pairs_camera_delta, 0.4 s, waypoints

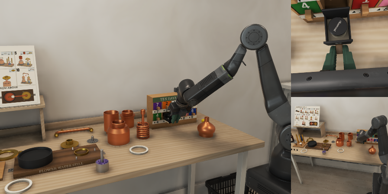R 157 126 1368, -20 74 64, 91 -10 39, 13. Base. Camera 506, 0 -97 -23

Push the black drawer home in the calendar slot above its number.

position x=-11 y=-6 z=+23 rotation rx=+0.1 ry=+0.2 rz=+0.1 grip=-12 | base forward=+0 left=+0 turn_left=+0.0
